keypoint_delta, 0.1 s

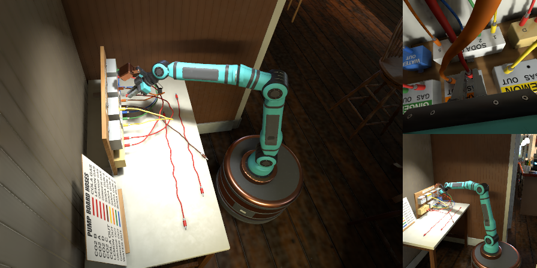R -248 1013 954, -72 67 -17, 23 0 -97, 13. Camera 1229, 10 81 58, 99 -12 0

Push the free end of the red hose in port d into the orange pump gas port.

R491498498504503488498503513
